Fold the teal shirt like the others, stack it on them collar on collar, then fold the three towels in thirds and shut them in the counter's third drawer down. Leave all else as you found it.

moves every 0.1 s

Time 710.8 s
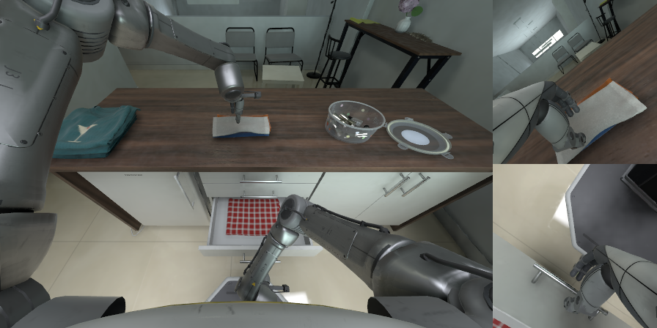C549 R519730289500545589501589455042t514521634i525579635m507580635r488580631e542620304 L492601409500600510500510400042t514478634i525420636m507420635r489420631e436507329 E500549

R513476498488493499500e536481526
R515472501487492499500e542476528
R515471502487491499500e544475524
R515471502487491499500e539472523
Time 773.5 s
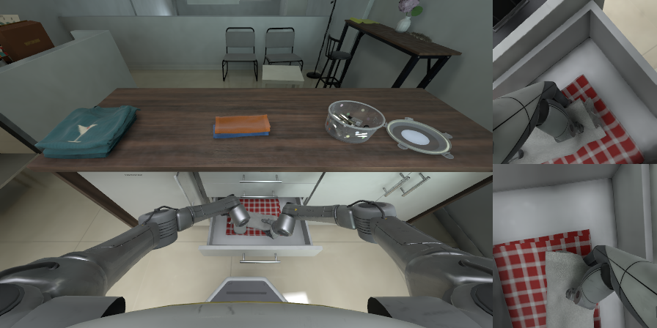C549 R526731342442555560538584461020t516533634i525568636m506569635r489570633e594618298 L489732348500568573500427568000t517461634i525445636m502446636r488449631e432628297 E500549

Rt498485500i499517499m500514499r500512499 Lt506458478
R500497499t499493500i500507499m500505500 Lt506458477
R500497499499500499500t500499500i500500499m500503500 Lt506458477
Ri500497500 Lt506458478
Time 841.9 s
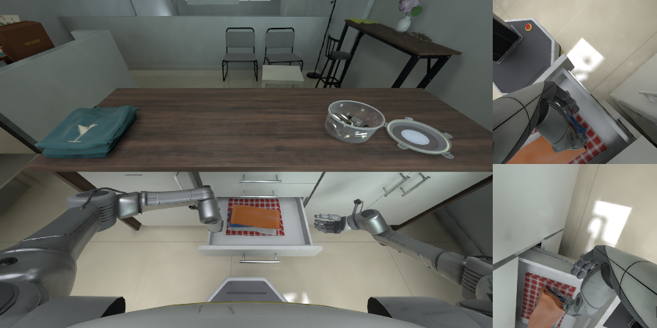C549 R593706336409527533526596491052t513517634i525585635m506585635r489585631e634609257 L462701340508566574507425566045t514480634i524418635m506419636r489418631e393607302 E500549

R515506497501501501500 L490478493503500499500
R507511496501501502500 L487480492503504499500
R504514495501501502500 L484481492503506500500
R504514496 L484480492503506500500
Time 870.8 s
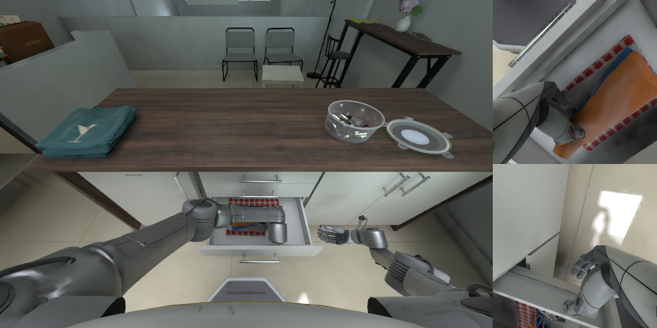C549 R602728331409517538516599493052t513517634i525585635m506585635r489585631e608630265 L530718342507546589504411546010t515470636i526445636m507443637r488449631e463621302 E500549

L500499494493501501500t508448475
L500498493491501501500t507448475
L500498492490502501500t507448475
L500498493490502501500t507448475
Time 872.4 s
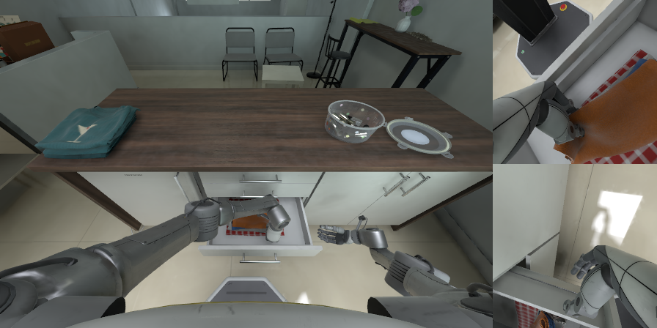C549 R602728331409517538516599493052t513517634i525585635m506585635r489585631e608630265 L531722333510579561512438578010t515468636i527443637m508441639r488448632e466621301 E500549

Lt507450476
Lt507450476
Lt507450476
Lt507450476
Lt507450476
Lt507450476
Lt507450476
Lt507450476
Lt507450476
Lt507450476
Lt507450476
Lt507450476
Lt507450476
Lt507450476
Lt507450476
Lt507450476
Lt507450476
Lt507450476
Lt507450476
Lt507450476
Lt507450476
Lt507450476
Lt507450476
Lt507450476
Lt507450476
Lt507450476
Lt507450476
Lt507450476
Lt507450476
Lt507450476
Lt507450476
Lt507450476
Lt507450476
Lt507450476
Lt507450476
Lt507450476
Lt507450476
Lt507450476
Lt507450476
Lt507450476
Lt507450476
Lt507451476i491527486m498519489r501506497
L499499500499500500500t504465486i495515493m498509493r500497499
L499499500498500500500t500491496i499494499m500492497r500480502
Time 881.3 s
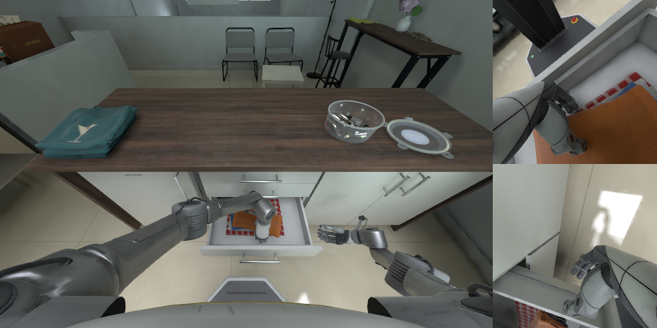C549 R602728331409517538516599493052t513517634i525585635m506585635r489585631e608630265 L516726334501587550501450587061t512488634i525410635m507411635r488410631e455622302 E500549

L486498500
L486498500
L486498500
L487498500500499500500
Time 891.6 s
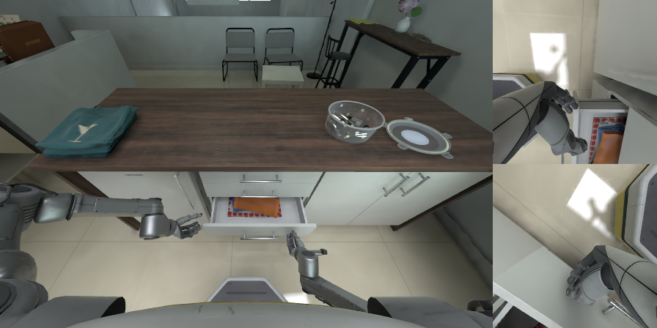C549 R564730327495530595502595470005t517540635i525561636m506561635r489562631e603638233 L441695332571541557532409525061t512488634i525410635m507411635r488410631e366584292 E500549

R499499523501500500500
R499498523
R499498523501500500500
R500499523
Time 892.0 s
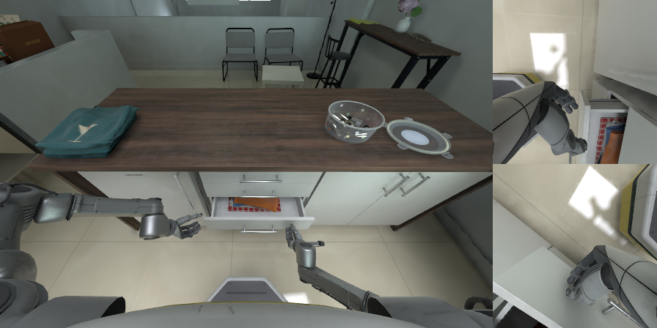C549 R564730336495529596502596471005t517539635i525561636m506561635r489562631e602639240 L441695332571541557532409525061t512488634i525410635m507411635r488410631e366584292 E500549

R500499524501500500500
R500499523
R499499523501500500500t499493501
R499498523
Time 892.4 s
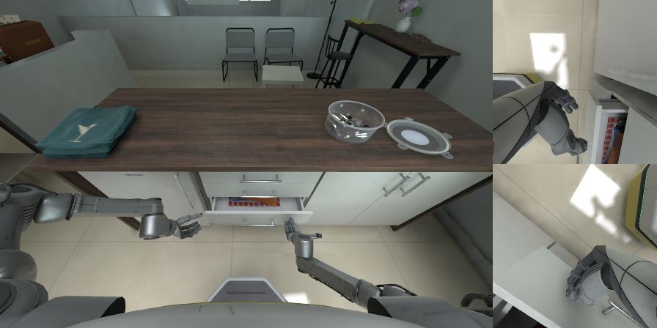C549 R564730345496528596502596472006t517539635i525561636m506561635r489562631e599639247 L441695332571541557532409525061t512488634i525410635m507411635r488410631e366584292 E500549

R499498523501500501500t499494501
R500499523
R500499523501500500500
R500499522t499495501
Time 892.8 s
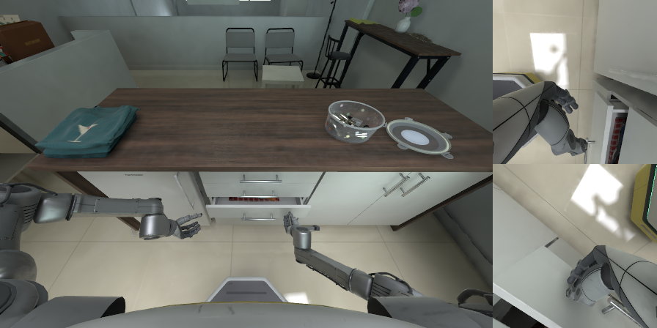C549 R564730354495527596501596473006t517538635i525561636m506561635r489562631e597640253 L441695332571541557532409525061t512488634i525410635m507411635r488410631e366584291 E500549

R500498518
R500498514e494500510
R500499511t499496501
R500499510
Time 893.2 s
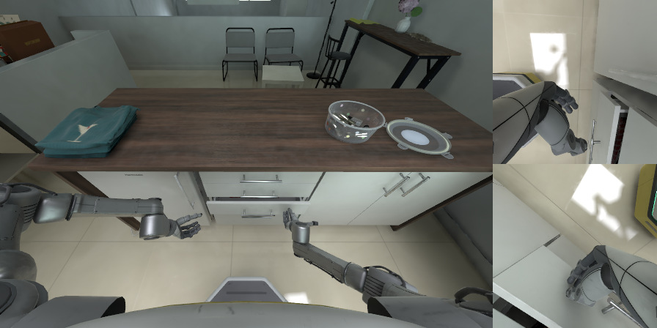C549 R564730359495527596502596473006t517538635i525561636m506561635r489562631e594640257 L441695332571541557532409525061t512488634i525410635m507411635r488410631e366584291 E500549

R500499510
R500499511t499497501
R500499511
R500499510
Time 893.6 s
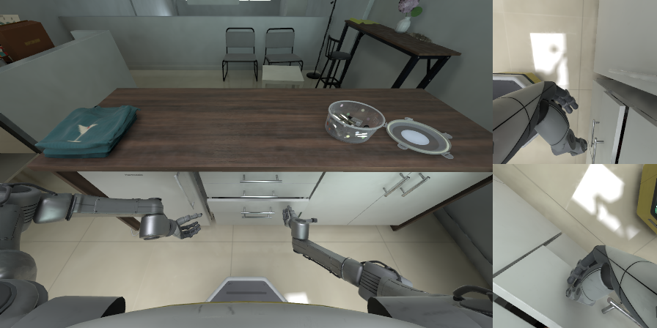C549 R564730362495527596501596473006t517539635i525561636m506561635r489562631e593639261 L441695332571541557532409525061t512488634i525410635m507411635r488410631e366584291 E500549

R500499510
R500499510t500498500
R500499507
hold
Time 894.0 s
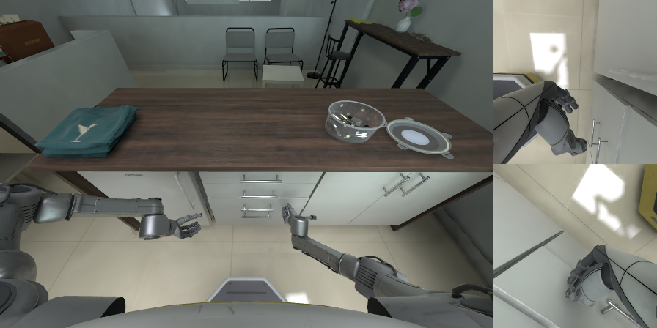C549 R564730365495527596501596473008t516537635i525561636m506561635r489562631e592639263 L441695332571541557532409525061t512488634i525410635m507411635r488410631e366584291 E500549

Rt500502500
hold
Rt501503500
hold
hold
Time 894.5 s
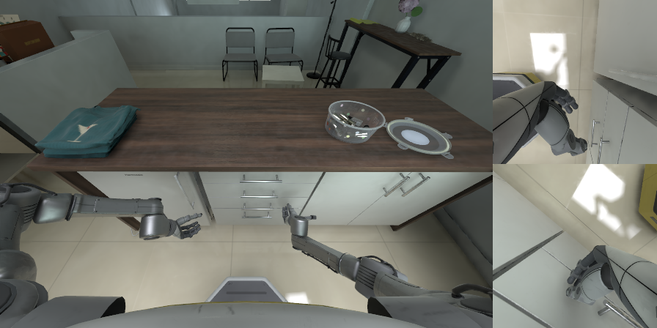C549 R564730365495527596501596473005t517540635i525561636m506561635r489562631e592639264 L441695332571541557532409525061t512488634i525410635m507411635r488410631e366584291 E500549

hold
hold
R501497491t500497500i500503500m500503500r500503500 L499498496t500503500i500498500m500497500r500497500
R502494483499499500500t499494500i500506500m500506500r500506500 L498498493499499500500t499506500i500494500m500494500r500494500
R503493479498499500500t499491500i500509500m500509500r500509500 L498497492499498501500t499509500i500491500m500491500r500491500
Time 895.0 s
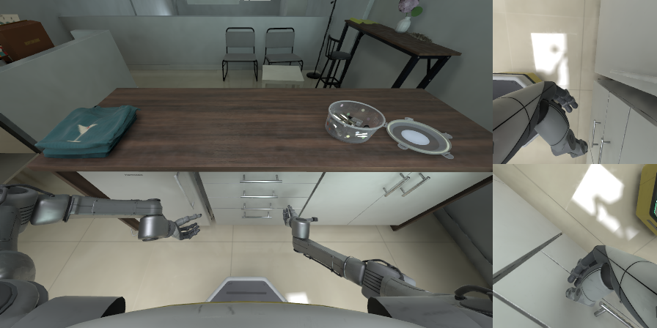C549 R564729361495528596502596472013t516536635i525565635m506565635r489566631e595638261 L440695330571541558532409526070t512492634i525406635m507406635r488405631e365583290 E500549

R502493480498499500500t498490499i500511500m500510500r500510500 L498497492t498510500i500489500m500489500r500490500
R501494480499499500500t498489499i500511500m500511500r500511500 L498498491500498501500t499508500i500492500r500492500
R502494480499499500500t498489500i500511500m500511500r500511500 L498498492499498501500m500495500
R502493480498499500500t498489500i500511500m500511500r500511500 L498498492e496502491
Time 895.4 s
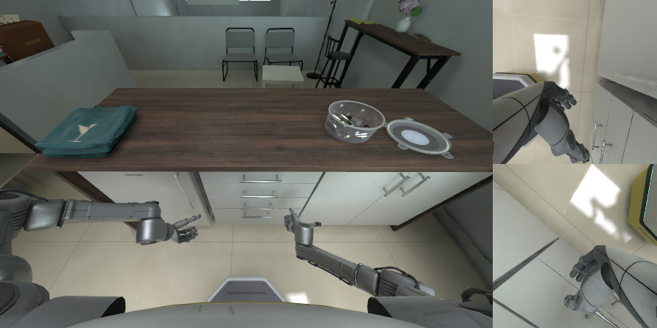C549 R565726353494530595502595470040t514523634i525579635m506579635r489580631e602637256 L439694327568543559533410528088t510501634i525397635m507397635r488396631e363584287 E500549

R503492479498498500500t498489500i500511500m500511500r500511500 L497497492500498501500
R504487477498496500500t498489500i500511500m500511500r500511500 L496497490499497501500
R506482475497495499500t498489500i500511500m500511500r500511500 L495496489499497501500e494501488
R507479474495494499500t498489500i500511500m500511500r500511500 L495496488499497501500e494501488
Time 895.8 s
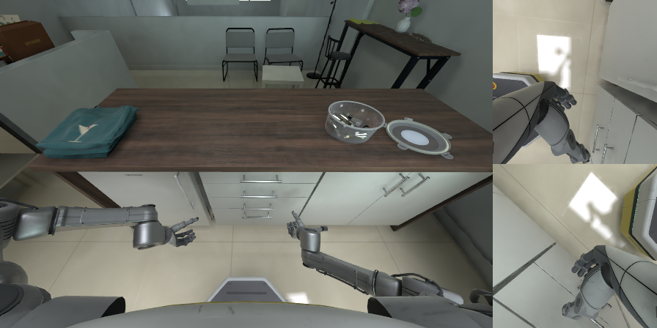C549 R566722344489534593504594466064t512511634i525591636m506591635r489592631e611632251 L437694324566545560533411530089t510502634i525397635m507396636r488396631e361585282 E500549

R507479473495494499500t498489500i500511500m500511500r500511500 L494497488498497502500e494500489
R507479474496494499500t499491500i500509500m500509500r500508500 L494496488498498502500e495499491
R507479474496494499500r500505500 L494496488499497502500e495498492
R507478474496493499500 L495497488499497501500e496498492
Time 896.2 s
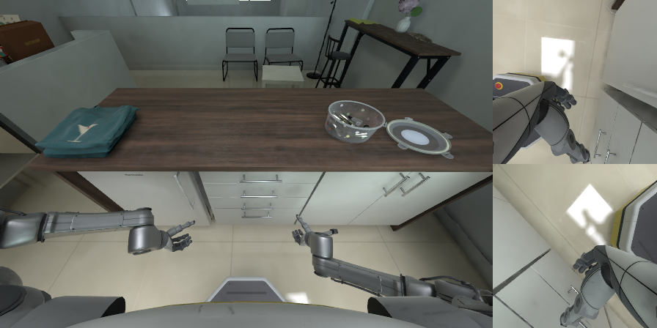C549 R569713333482541589509591460088t510499634i525603636m506603636r489603632e624623249 L434692319562548562534412534089t510502634i525397635m507396636r488396631e358584277 E500549

R507478474495493499500 L494497489498497501500
R507478474495494499500 L494496489498497501500
R507479475496494499500 L494496489499497502500
R507479474496494499500 L494497488499497502500
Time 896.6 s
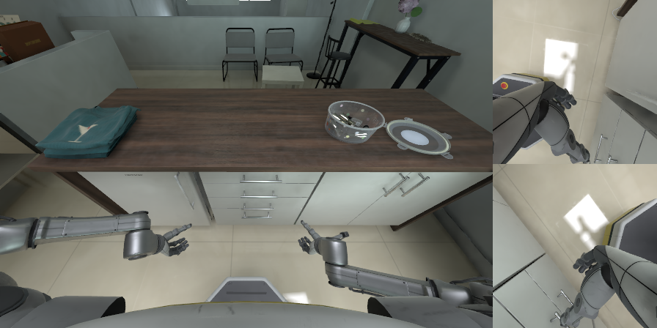C549 R571705321475547584515588455089t510498634i525604636m506604635r489604632e634612247 L432691315558551563534414537089t510502634i525397635m507396636r488396631e356583274 E500549

R507479474496494499500 L494497488498497502500
R507479474495493499500e518476494 L494496489498497502500
R506481476496494499500e516477495 L495497489
R504487484498496499500e509485498 L497498492500499501500
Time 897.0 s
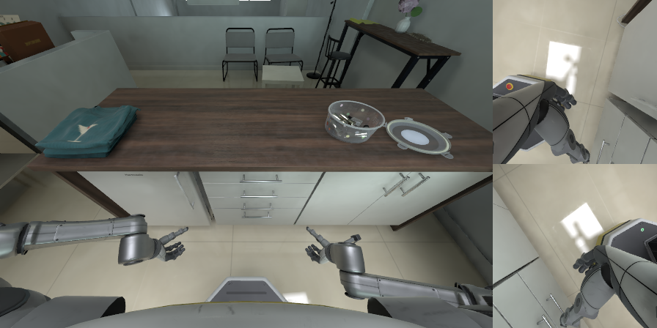C549 R574695309468554578521584450089t510498634i525604636m506604635r489604632e642601245 L429690310555554564535416541089t510502634i525397635m507396636r488396631e354582270 E500549

L499499497500499500500
hold
L500499500
hold
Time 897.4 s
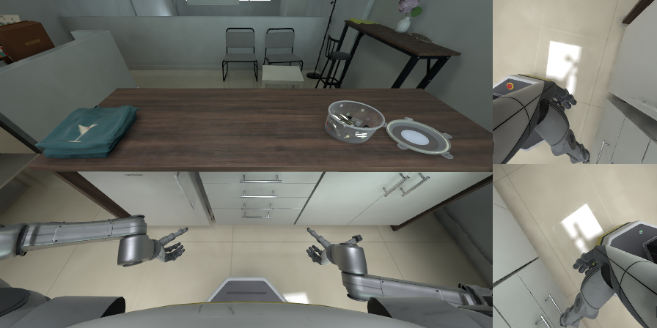C549 R574695309467554578521584451089t510498634i525604636m506604635r489604632e643600245 L429690310554554565535416541089t510502634i525397635m507396636r488396631e354582270 E500549

hold
hold
L499499499
hold
hold
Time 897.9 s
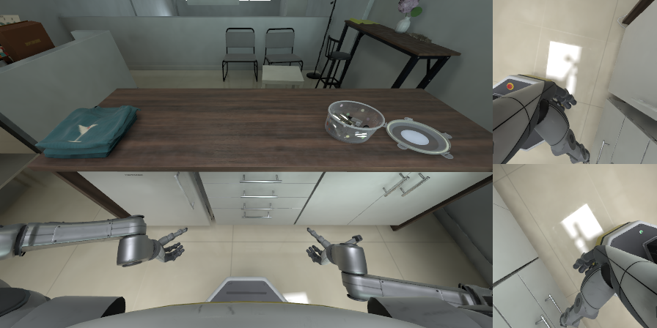C549 R574695309467554578521584451089t510498634i525604636m506604635r489604632e643600245 L428690310554554565535416541089t510502634i525397635m507396636r488396631e354582270 E500549

hold
hold
hold
hold
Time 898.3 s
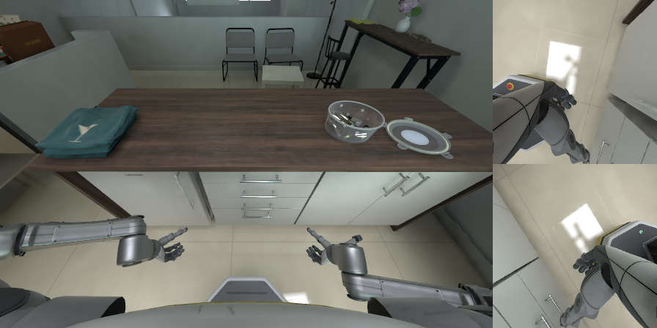C549 R574695309467554578521584451089t510498634i525604636m506604635r489604632e643600245 L428690309554554565535416541089t510502634i525397635m507396636r488396631e354582270 E500549

hold
hold
hold
hold
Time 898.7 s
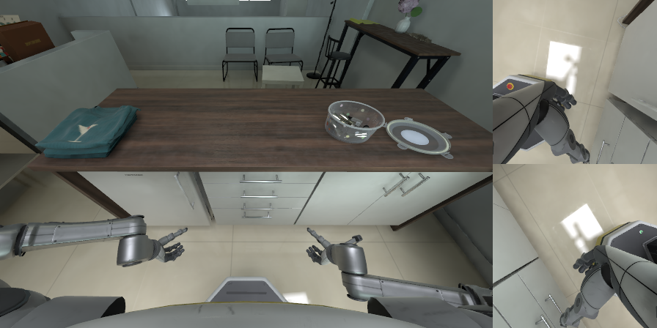C549 R574695309467554578521584451089t510498634i525604636m506604635r489604632e643600245 L428690309554554565535416541089t510502634i525397635m507396636r488396631e354582270 E500549

done
